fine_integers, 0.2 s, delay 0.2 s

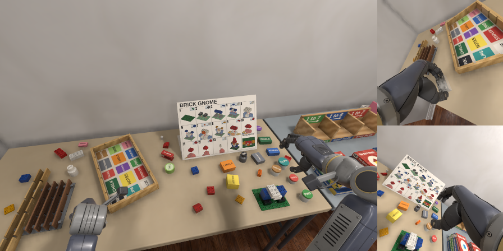R 434 -374 316, 44 -1 -90, 90 0 44, 59, tips 15 10 124, 24 83 125, 7 84 125, -10 40 66, -21 39 60. L 430 262 101, 0 0 -100, -76 -65 0, 42, tips 15 -17 124, 23 -74 125, 6 -74 125, -10 -42 56, -22 -41 51. Base. Camera 114 -2 760, 75 -12 -65, -15 -99 1
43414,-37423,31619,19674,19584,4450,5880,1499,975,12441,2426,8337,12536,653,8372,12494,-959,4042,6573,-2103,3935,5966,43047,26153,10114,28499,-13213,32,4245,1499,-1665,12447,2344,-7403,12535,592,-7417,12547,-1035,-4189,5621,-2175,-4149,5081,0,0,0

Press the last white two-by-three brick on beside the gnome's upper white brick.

43531,-38340,31248,19737,19599,4530,5850,1508,911,12444,2426,8317,12535,650,8450,12495,-962,4112,6558,-2078,3940,5973,43182,25379,10274,28547,-13251,-49,2756,1609,-3499,12136,2263,-6489,12395,562,-6508,12320,-1011,-4175,5621,-2098,-4065,5147,521,-9698,-1045
